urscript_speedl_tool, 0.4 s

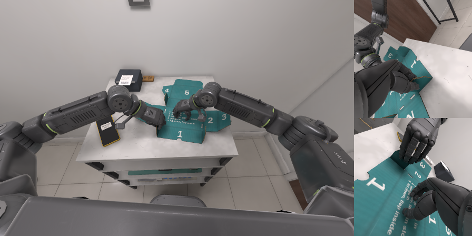R 24 492 362, 1 100 7, -95 -1 30, 31, tips 15 17 104, 17 61 105, 3 60 105, -10 59 102, -23 62 92. L -82 466 297, 3 98 21, -99 -1 16, 0, tips 13 -35 105, 19 -44 106, 3 -45 105, -11 -45 103, -23 -41 92. Base. Camera 1358, 0 81 59, 100 0 0

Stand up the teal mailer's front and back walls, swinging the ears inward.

speedl(in_tool([0.001, 0.000, -0.001, 0.00, 0.00, 0.00]), a=5) # right
rq_move(157) # right
set_thumb([-0.006, 0.004, 0.001]) # right
set_index([0.001, -0.004, 0.001]) # right
set_middle([0.000, 0.000, 0.000]) # right
set_ring([0.000, 0.000, 0.000]) # right
set_little([0.000, 0.000, 0.000]) # right
speedl(in_tool([-0.048, 0.002, -0.012, 0.00, 0.38, -0.01]), a=5) # left
rq_move(255) # left
set_thumb([0.000, 0.000, 0.000]) # left
set_index([0.000, 0.000, 0.000]) # left
set_middle([0.000, 0.000, 0.000]) # left
set_ring([0.000, 0.000, 0.000]) # left
set_little([0.000, 0.000, 0.000]) # left
set_base([0.000, 0.000, 0.000])
